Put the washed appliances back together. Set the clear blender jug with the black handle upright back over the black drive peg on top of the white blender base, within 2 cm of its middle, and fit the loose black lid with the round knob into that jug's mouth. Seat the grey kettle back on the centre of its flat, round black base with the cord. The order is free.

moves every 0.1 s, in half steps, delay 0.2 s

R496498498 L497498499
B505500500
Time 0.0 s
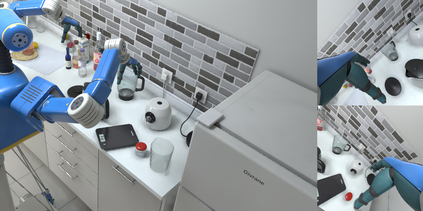C537 R490706566500600500566500575096t515488623i521606624m504606625e458683469 L406710656500600500434500425096t515512623i521394624m504394625e317691667

B518500500
B531500500
B535500500
B527500500
hold
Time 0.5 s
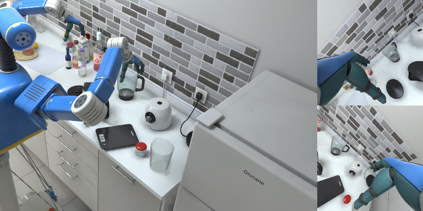C537 R496706572500600500566500575096t515488623i521606624m504606625e465682477 L413709663500600500434500425096t515512623i521394624m504394625e324691675

hold
hold
L477484477
hold
hold
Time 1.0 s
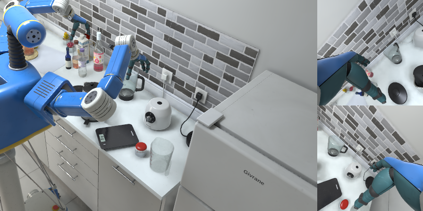C537 R498705574500600500566499575096t515488623i521606624m504606625e468683479 L414709664500600501434501425096t515512623i521394624m504394625e325691677

hold
hold
hold
hold
hold
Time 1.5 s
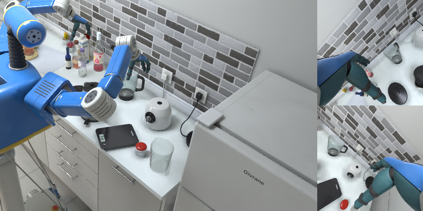C537 R500707576499600500566501575096t515488623i521606624m504606625e467683479 L416710667500600500434499425096t515512623i521394624m504394625e326691677

Rt509505502i500504498m500501500 L497498499
Rt540530500i501512494m500511498
Rt559560485i504528483m500527493
Rt550585465i505536474m500535486
Rt509590452i505530475m500531483
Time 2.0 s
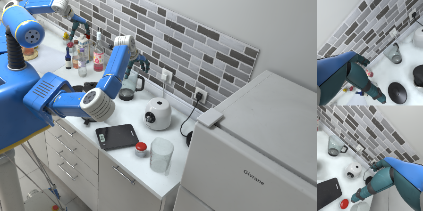C537 R499707576500600500566500575095t538501625i521610623m504612625e467683479 L415710666500600500434500425096t515512623i521394624m504394625e326691677

Rt484564462i503515485
Rt482531481i501505494m500509492
Rt490509496i500498501m501502498
Rt497502500i498480511m501488508
Rt500498502i497457510m501462514
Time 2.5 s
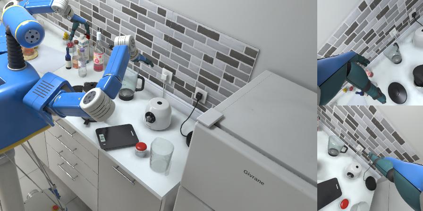C537 R499706576500600500566500575029t562600576i526639602m504649606e467683479 L415710666500600500434500425096t515512623i521394624m504394625e326691677

Rt501497503i497450503m500448509
Rt501497502i499462493m500450497
Rt504497501m500471493
Ri500492495
Rt503498501m500496497
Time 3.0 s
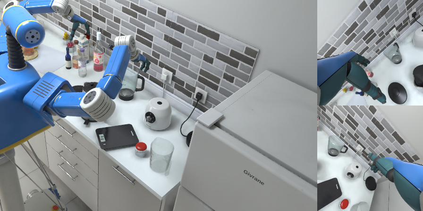C537 R499707576500600500566500575000t562598579i523584607m505588614e467683479 L415710666500600500434500425096t515512623i521394624m504394625e326691677

hold
Re504504502
Re511512502
Re512516504
R496502498501500502500
R494508502505500504500
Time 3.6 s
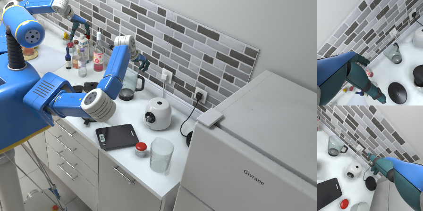C537 R499706576500600500566500575000t564596580i523581605m505584611e468684479 L415710666500600500434500425096t515512623i521394624m504394625e326691677

R489518505508502509500
R482534512515502514500
R480546516521502520500
R476554519524502525500
R475556520527504525500
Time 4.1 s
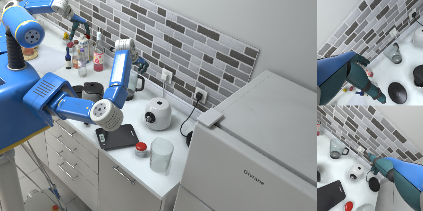C537 R496712578492599508567499574000t564596580i523581605m505584611e480705482 L415710666500600500434500425096t515512623i521394624m504394625e326691677

R471558522528504527500
R470558523528504527500
R470558523527502525500
R470560523527502525500
R473560524528504527500
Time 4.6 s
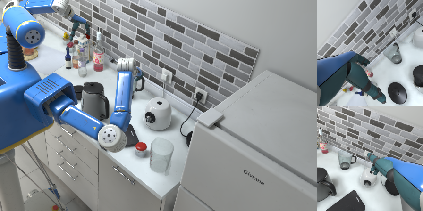C537 R490726584471591530570498572000t564596580i523581605m505584611e481728482 L415710666500600500434500425096t515512623i521394624m504394625e326691677

R473560524526504528500
R471562525525504526500
R471562525527502525500
R470562523527502525500
R470562523528504527500
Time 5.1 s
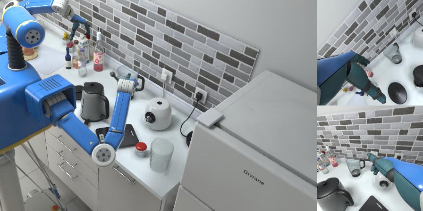C537 R482744592451569553572498569000t564596580i523581605m505584611e470758480 L415710666500600500434500425096t515512623i521394624m504394625e326691677

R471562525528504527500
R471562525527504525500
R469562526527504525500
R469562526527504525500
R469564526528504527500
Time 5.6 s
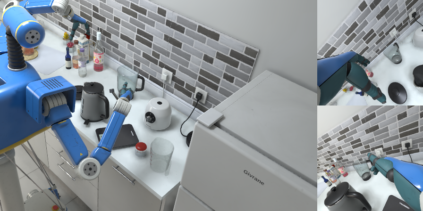C537 R474760599440540569575499566000t564596580i523581605m505584611e450779482 L415710666500600500434500425096t515512623i521394624m504394625e326691677

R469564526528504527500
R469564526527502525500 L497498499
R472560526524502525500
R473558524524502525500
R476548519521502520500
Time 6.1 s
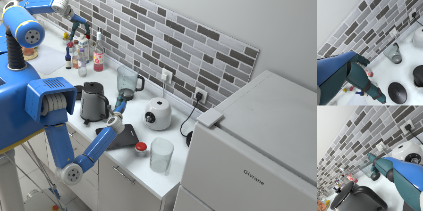C537 R467774606436510576577500564000t564596580i523581605m505584611e433791488 L415710666500600500434500425096t515512623i521394624m504394625e326691677

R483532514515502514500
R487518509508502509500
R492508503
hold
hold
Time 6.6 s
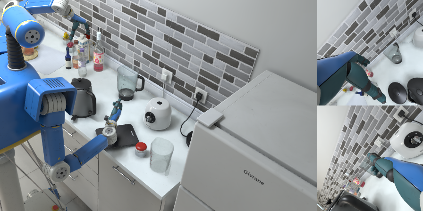C537 R462785611438486577578503563000t564596580i523581605m505584611e417798498 L415710666500600500434500425096t515512623i521394624m504394625e326691677

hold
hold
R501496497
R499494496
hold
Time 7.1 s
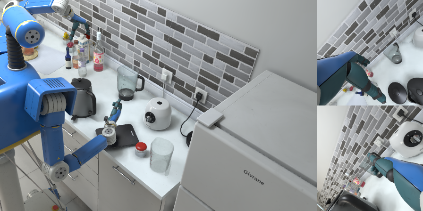C537 R462785611438487577578503563000t564596580i523581605m505584611e417798498 L415710666500600500434500425096t515512623i521394624m504394625e326691677

hold
hold
R488498501
R475498505
R457498512500502500500
R441498516502504499500
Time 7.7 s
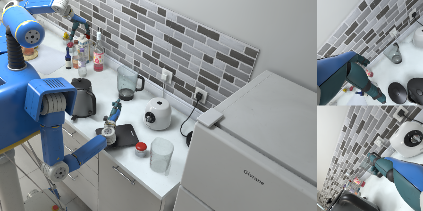C537 R461785611438487577578503563000t564596580i523581605m505584611e417798498 L415710666500600500434500425096t515512623i521394624m504394625e326691677

R432498517502504499500e471494486
R433498519e482492481
R450498512500502500500e485494489
R467498508
R483498504
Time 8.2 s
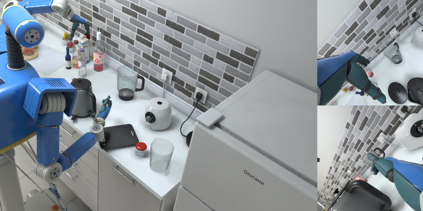C537 R446785616440486579579502561000t564596580i523581605m505584611e409797495 L415710666500600500434500425096t515512623i521394624m504394625e326691677

hold
hold
R501498497
R499498498
R487498506
R478498517e508502502
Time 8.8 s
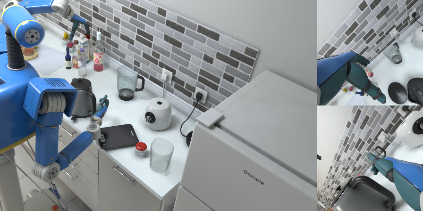C537 R443785617441486579580502560000t564596580i523581605m505584611e407797495 L415710666500600500434500425096t515512623i521394624m504394625e326691677

R469498526e512502504
R463498528e514502503
R464498522e505502504
R469496514
R472496509
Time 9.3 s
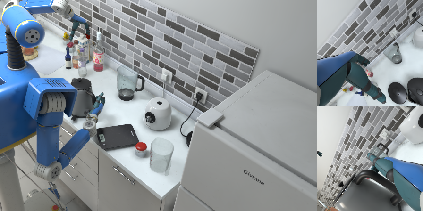C537 R436785623441486579580502560000t564596580i523581605m505584611e409797496 L415710666500600500434500425096t515512623i521394624m504394625e326691677

R476496507
R485498503
hold
R499498498
Ri499487493m500485492
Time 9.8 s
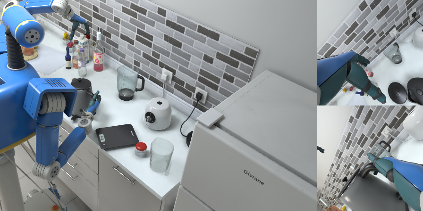C537 R430785625441486579580502560000t564596580i523581605m505584611e407797497 L415710666500600500434500425096t515512623i521394624m504394625e326691677

hold
Ri500487493m500486492
Ri500489491m500489490
Ri500491491m500490490
Rm500491489
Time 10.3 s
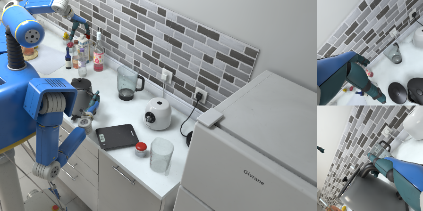C537 R430785625441486579580502560000t564596580i523565596m505567601e407797497 L415710666500600500434500425096t515512623i521394624m504394625e326691677

Ri500503503m500492489
Rm500493489
Ri500499498m500499499
Rt498501500i500497497m500499498
Rm500499497
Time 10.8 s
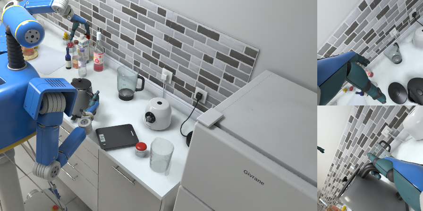C537 R431785625440486579580502560000t564596580i522563594m505555585e407797497 L415710666500600500434500425096t515512623i521394624m504394625e326691677

Rt497501499i500497497m500498497
Rt497501499i500497497m500499497
Rt497501499m500499497
Rt495502499i500498498m500499497
Rt494503499i500498498m500499497
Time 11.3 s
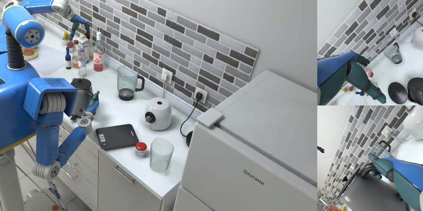C537 R430785626440486579580502560000t561597579i522558589m505555582e407797497 L415710666500600500434500425096t515512623i521394624m504394625e326691677

Ri500498498m500499497
Ri500498498
Ri500498498m500499497
Ri500498498
Ri500498498m500499497
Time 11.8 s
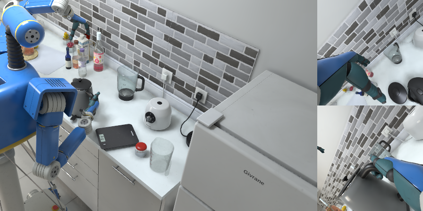C537 R430785626440486579580502560000t555600578i523556587m505553579e407797497 L415710666500600500434500425096t515512623i521394624m504394625e326691677

Ri500498496
Rt502499500i500498496m500499497
Ri500498496m500499497
Rt505498501i500498497m500499496
Rt506497501i500498497
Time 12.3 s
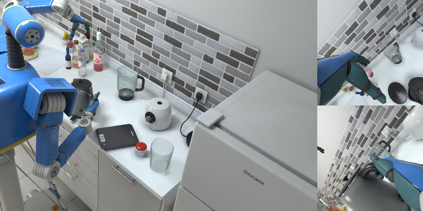C537 R430785625441486579580502560000t555600578i522553582m505552575e407797497 L415710666500600500434500425096t515512623i521394624m504394625e326691677

Rt508496502i500499497m500500497
Ri500499497m500500497
hold
Ri500499498
Rm500500498
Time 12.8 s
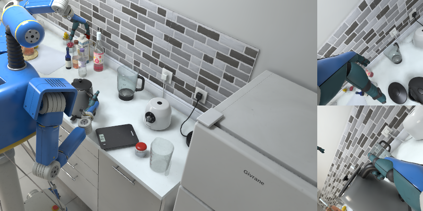C537 R430785626441486579580502560000t565596580i522551579m505551572e407797497 L415710666500600500434500425096t515512623i521394624m504394625e326691677

R501500494
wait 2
R502486499503500505500
R501470502507500510500
R503448505513500513500e522502507
R503438508515500514500t497502499m500500499e532502507
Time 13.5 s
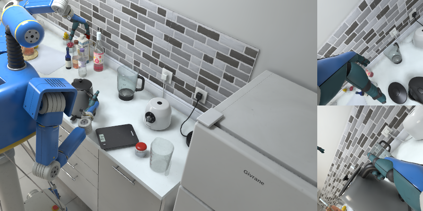C537 R430784626441485579580503560000t565595580i522550578m505550572e407797497 L415710666500600500434500425096t515512623i521394624m504394625e326691677

R500440507515500514500t496502499e519504514
R498450504512500511500t495502499i500500498e501506516
R497468502508500509500t495502499e496504512
R497484499t495502499e496502508
Rt495502499e495502503
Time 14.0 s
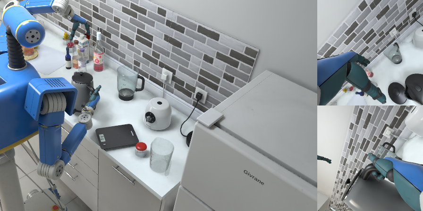C537 R432772628443471577579506561000t561597579i522550579m505550572e411798499 L415710666500600500434500425096t515512623i521394624m504394625e326691677

hold
R502492496
R512486492504504502500t498501500
R524480489504508502500
R545470481503514501500
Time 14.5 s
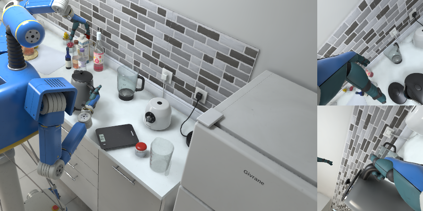C537 R432771628444470577579506561000t555599578i522549579m505550572e412798499 L415710667500600500434500425096t515512623i521394624m504394625e326691677

R568462475503520501500
R583454470501524502500e490502510
R592450469501526502500e473508524
R594448467501528502500e480508528
R592450469501530502500e494508531
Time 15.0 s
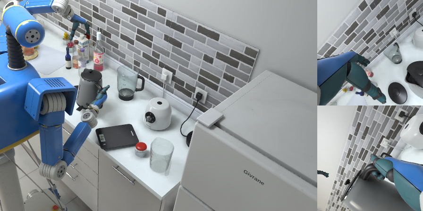C537 R449764623457470585588506547000t554600578i522549579m505550571e411798500 L415710666500600500434500425096t515512623i521394624m504394625e326691677

R591450467501530502500e504510534
R592450469503528501500e513510537
R592448469503528501500e521508539
R592450469504528502500e530506540
R592450469503528501500e539506539
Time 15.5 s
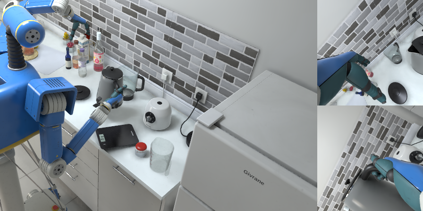C537 R472753616477472593596506526000t554600578i522549579m505550571e413800505 L415710666500600500434500425096t515512623i521394624m504394625e326691677

R592450469503528501500e548502538
R592450471501528502500e554500533
R592450471503528501500e560494532
R592448471502528499500e564492529
R589448471502528499500e557490541
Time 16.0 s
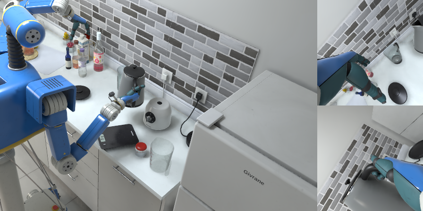C537 R501741608503473596600507499000t554600578i522549579m505550571e428800514 L415710666500600500434500425096t515512623i521394624m504394625e326691677

R591448470502530499500e551492557
R590448472502530499500e547490565
R590448472502528499500e547484569
R590448472502528499500
R590448472500528500500
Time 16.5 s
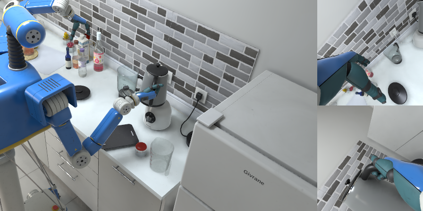C537 R525731601525473593597506476000t554600578i522549579m505550571e440797523 L416710666500600500434500425096t515512623i521394624m504394625e326691677

R590448475500528500500
R590448475502528499500
R591452474501530497500e551460560
R593466473501532497500e542458558
R593484473501534497500e529460567
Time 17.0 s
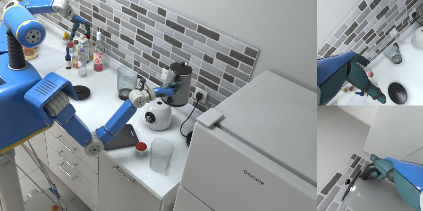C537 R554719593549475583587506451000t554600578i522549579m505550571e456788541 L416710666500600500434500425096t515512623i521394624m504394625e325691677

R587514475501534497500e508468579
R574544481499534498500
R553572488499530498500
R534586494501524497500
R519586499501518497500
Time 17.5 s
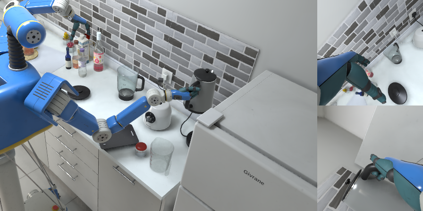C537 R578725585572476565568505427000t554600578i522549579m505550572e457780559 L416710666500600500434500425096t515512623i521394624m504394625e326691677

R510576500501516497500
R506572501501514497500
R505576504499512498500e494406594
R506576505499512498500
R508572497501516497500e535426534
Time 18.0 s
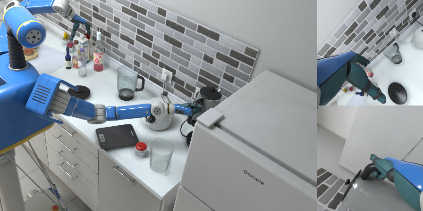C537 R585746583580475554557504418000t554600578i522549579m505550572e451771577 L416710666500600500434500425096t515512623i521394624m504394625e326691677

R509572496503516498500e550442509
R507556495503512498500e548466492
R504532495501508497500e536486482
R498510494e523496487
hold
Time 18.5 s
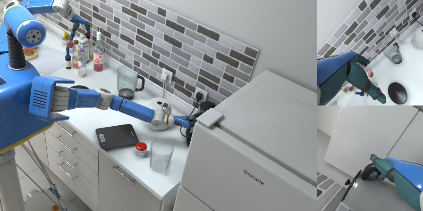C537 R588769584586476545547504412000t554600578i522549579m505550572e458755585 L416710666500600500434500425096t515512623i521394624m504394625e325691677

hold
R493486500
R493488500502500496500
hold
R493494497501500494500
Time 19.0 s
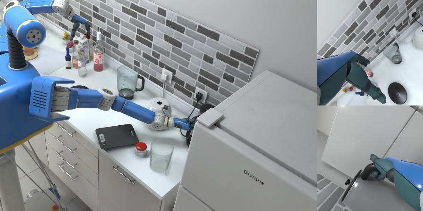C537 R589771583587476543545503411000t554600578i522549579m505550572e460755584 L416710666500600500434500425096t515512623i521394624m504394625e325691677

R489508498500500493500
R487518499500500493500
R487520499498500494500
R491516497
R492512498
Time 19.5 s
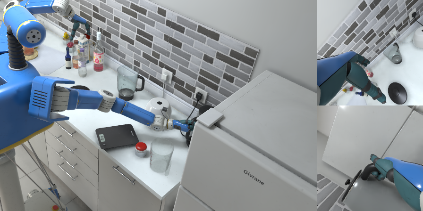C537 R588775583586474543545502411000t554600578i522549579m505550571e461758581 L416710666500600500434500425096t515512623i521394624m504394625e325691677

R494506499
R493500497
hold
Ri500500498
hold
